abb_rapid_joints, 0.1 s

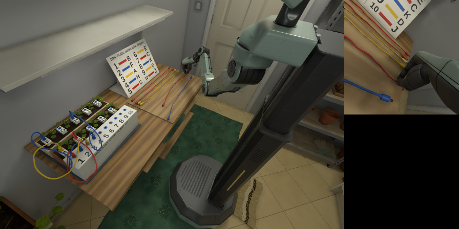R joints 58 36 75 25 -82 -55, 519 -542 837, -1 -17 -99, 100 -6 0, 0, tips 19 48 149, 23 62 150, 8 53 82, -14 50 73. Torso joints 570. Base. Camera 88 675 1613, 27 -64 -72, -88 -47 9
MoveAbsJ [58.3,36.4,74.5,24.6,-81.6,-55.3], vmax, fine, tool0;
g_MoveTo 0.0;
Set_thumb [19.1,48.4,148.6];
Set_index [22.8,61.8,150.3];
Set_middle [8.2,52.9,81.8];
Set_ring [-13.7,49.9,72.7];
Set_torso [569.7];
Set_base [0.0,0.0,0.0];

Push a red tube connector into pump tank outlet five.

MoveAbsJ [58.3,36.4,74.2,24.6,-81.3,-55.4], vmax, fine, tool0;
g_MoveTo 0.2;
Set_thumb [21.2,63.0,143.3];
Set_index [25.7,46.7,144.5];
Set_middle [8.2,52.7,77.8];
Set_ring [-13.7,50.9,69.7];
Set_base [-0.1,0.0,0.0];
